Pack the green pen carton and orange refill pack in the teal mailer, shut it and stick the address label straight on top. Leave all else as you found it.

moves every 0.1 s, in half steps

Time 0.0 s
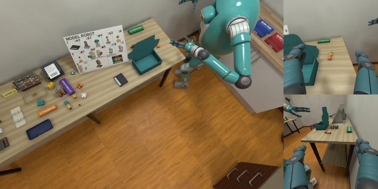C570 R619735552432522430429505571126t500425646i512574647m488574647e732728581 L585719441444529578583521552126t500575645i512426647m488426647e672696344

hold
B499501504
B498505514
B496511528
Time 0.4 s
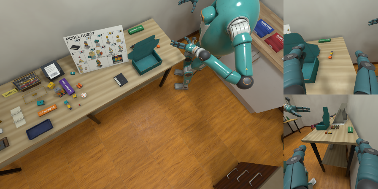C570 R617735549434522428427505569126t500425646i512574647m488574647e731728581 L587719438442529576582521554126t500575645i512426647m488426647e674696343

B493516541
B491521553
B489524562
B488526569
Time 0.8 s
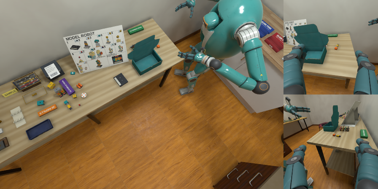C570 R610735528447522418417505555126t500425646i512574647m488574647e718728579 L598719413430529565571521567126t500575645i512426647m488426647e698696335

B487527572
B487528574
B487527573
B488525568
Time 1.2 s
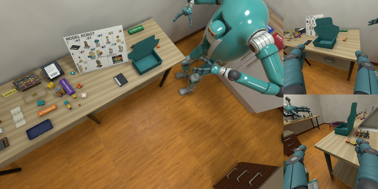C570 R605735500466522409407505536126t500425646i512574647m488574647e699728573 L619719385418529549555521581126t500575645i512426647m488426647e733695331

B490522559
B492519550
B493515539
B495510526
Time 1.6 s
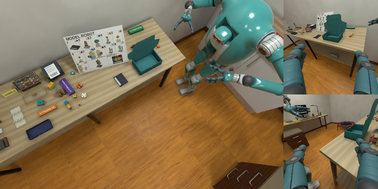C570 R606735482479522405403505522126t500425646i512574647m488574647e687728567 L636719370412529537543521588126t500575645i512426647m488426647e759696333

B498504512
hold
hold
hold
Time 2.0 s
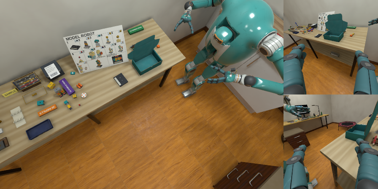C570 R605735481480522404402505521126t500425646i512574647m488574647e686728566 L637719370411529536542521588126t500575645i512426647m488426647e762696334

hold
R483500503504504498500t500502500i500498500m500498500
R461504509509510494500t500511500i500489500m500489500
R437506516514516491500t500512500i500488500m500488500
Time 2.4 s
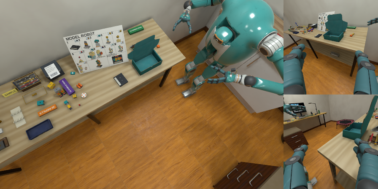C570 R600736482477527407404507526117t500432646i512566647m488566647e683727568 L637719369411529536542521588126t500575645i512426647m488426647e762696334

R422508520519520487500t500510499i500489499m500489499
R409510520523524485500t500507499i500490499m500490499
R402510523526526484500t500506500i500489500m500489500
R399510523526528484500t500506500i500488500m500488500
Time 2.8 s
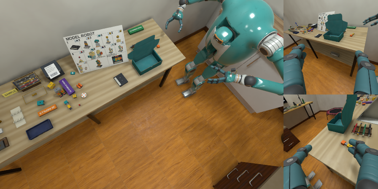C570 R580739487465546418411511544094t500442646i512553647m488553647e666721574 L637719369411529536542521588126t500575645i512426647m488426647e762696334

R399510523526528484500t500506500i500495500m500495500e405470508
R400510522525526483500t500508500i500495500m500495500
R400510522525526483500t500508500
R396510524526528484500t500503501i500493500m500493500
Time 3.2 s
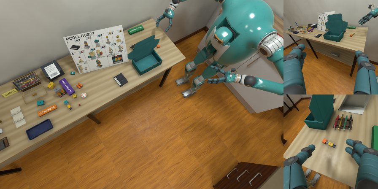C570 R557742492458565437423511563079t500451646i512547647m488547647e644715574 L637719369411529535542521588126t500575645i512426647m488426647e762696334

R398510522526528484500t500499500i500499500m500499500
R398510522526528484500t500501500i500498500m500498500
R399512523526528484500t500513499i500492500m500492500
R402514523525526483500t500503500i500502500m500502500
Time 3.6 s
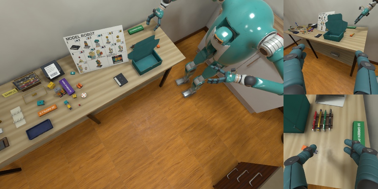C570 R535745498456580460438506579067t500456646i512541647m488541647e623709566 L637719369411529535542521588126t500575645i512426647m488426647e762696334

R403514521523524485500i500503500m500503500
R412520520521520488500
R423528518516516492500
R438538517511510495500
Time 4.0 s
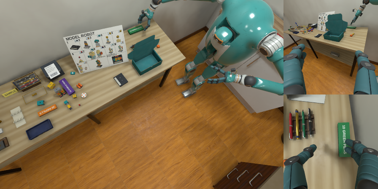C570 R517750503459588477450499587075t500453646i512545647m488545647e607707553 L637719369411529535542521588126t500575645i512426647m488426647e762696334

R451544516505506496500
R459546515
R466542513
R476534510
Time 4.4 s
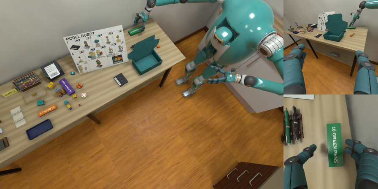C570 R508760506460589479451499587075t500453646i512545647m488545647e602708545 L637719369411529535542521588126t500575645i512426647m488426647e762696334

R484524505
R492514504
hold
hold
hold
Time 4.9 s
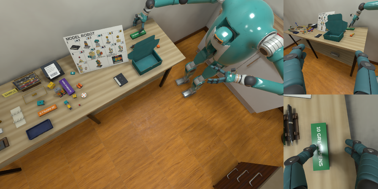C570 R507762507460589479451499587075t500453646i512545647m488545647e601709542 L637719369411529536542521588126t500575645i512426647m488426647e762696334

R501500491t500502500i500498500m500498500
R504500481502498501500t500511499i500491500m500491500
R508502471t500503500i500498500m500498500
R511502468500498500500t500513498i500490499m500490499
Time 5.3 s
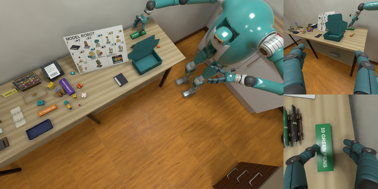C570 R508762502460589479450498587064t500459646i512541647m488541647e601710542 L637719369411529536542521588126t500575645i512426647m488426647e762696334

R511502471498496499500t500497500i500501500m500501500
R508502479i500502500m500502500
R504502488
hold
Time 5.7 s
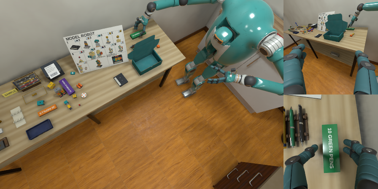C570 R509763498460589478449499586067t500457645i512541646m488541646e601711541 L637719369411529536542521588126t500575645i512426647m488426647e762696334

hold
R500500500
hold
R500504500
R499510502
R499512502
R500512500
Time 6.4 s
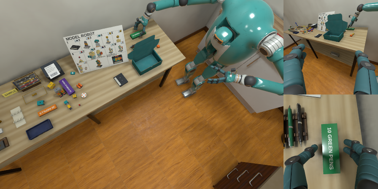C570 R509764498460589478449499586067t500457645i512541646m488541646e601712540 L637719369411529536542521588126t500575645i512426647m488426647e762696334

R500512500
R500512500
R500510500
R500512500
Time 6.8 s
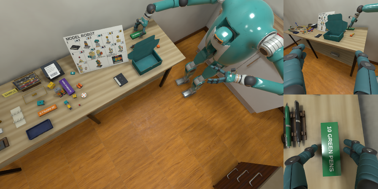C570 R509767498460589478449499586067t500457645i512541646m488541646e602712539 L637719369411529536542521588126t500575645i512426647m488426647e762696334

R502512501
R502510501
R500510500
R498510499
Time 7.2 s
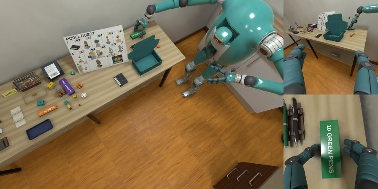C570 R509769498460589478449499586067t500457645i512541646m488541646e602713539 L637719369411529536542521588126t500575645i512426647m488426647e762696334

R498510499
R500500500
hold
hold
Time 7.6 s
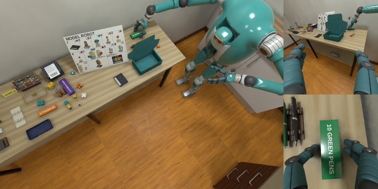C570 R509770498460589478449498586067t500457645i512541646m488542646e602714539 L637719369411529536542521588126t500575645i512426647m488426647e762696334

hold
Rm500501501
hold
Rt500505500i500495500m500495500
hold
R499502502500498500500t500505500i500495500
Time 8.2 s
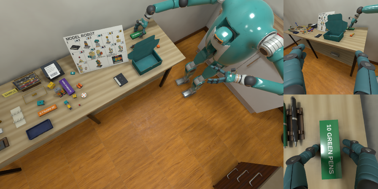C570 R509769498460589478449498586060t500461645i512538646m488539647e602713539 L637719369411529536542521588126t500575645i512426647m488426647e762696334

Rt500505500i500495500m500495500
R500500500500500500500t500505500i500495500m500495500
Rt500505500i500495500m500495500
Rt500505500i500495500m500495500
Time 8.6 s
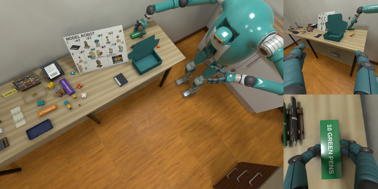C570 R509769498460589478449498586050t500466646i512532647m488534647e602713539 L637719369411529536542521588126t500575645i512426647m488426647e762696334

Rt500505500i500495500m500495500
Rt500501500i500499500m500495500
Rt500499500m500495500
Rt500503499i500498499m500499499
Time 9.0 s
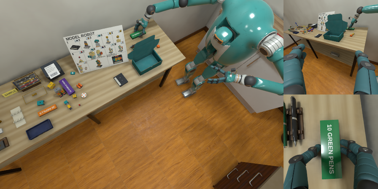C570 R509769499460589478449498586048t500466646i512532647m488531647e602713539 L637719369411529536542521588126t500575645i512426647m488426647e762696334

Rt500509498i500494499m500497499
Rt500513497i500492498m500494498
Ri500491499m500492499
hold
Rt500511498
Ri500491498
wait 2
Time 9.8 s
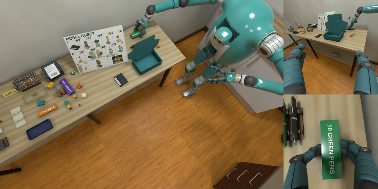C570 R509769499460589478449498586044t500469645i512531647m488531646e602713539 L637719369411529536542521588126t500575645i512426647m488426647e762696334

R500486500 Lt500495500i500505500m500505500
R500468500 Lt500488500i500512500m500512500
R500446500 Lt500488500i500512500m500512500
R504434498 Lt500490500i500511500m500511500
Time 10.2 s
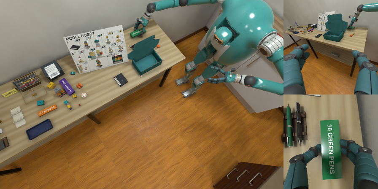C570 R509763499460589478449498586044t500469645i512531647m488531646e602711540 L637719369411529536542521588111t500565646i512437647m488437647e762696334

R513428499500496500500 Lt500493500i500511500m500511500
R526430502500490500500 Lt500495500i500511500m500511500
R550440502500482500500 Lt500495500i500511500m500511500
R574452504500476500500 Lt500494500i500511500m500511500
